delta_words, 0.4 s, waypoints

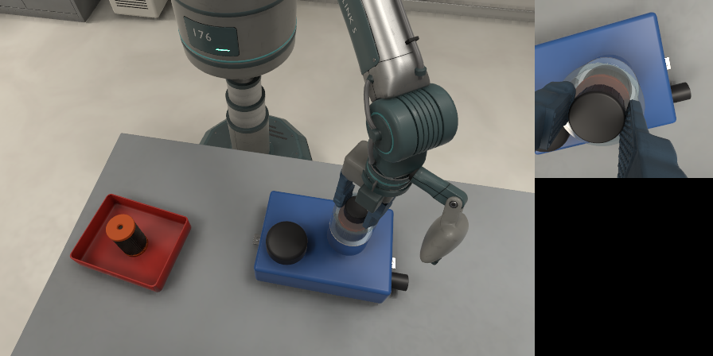R 154 594 284, 1 100 1, 73 0 -68, 43. Base. Camera 790, -2 85 52, 100 3 0

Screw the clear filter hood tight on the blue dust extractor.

R left 20 near 6 cw 56 tipleft 1 close 10 B500500500
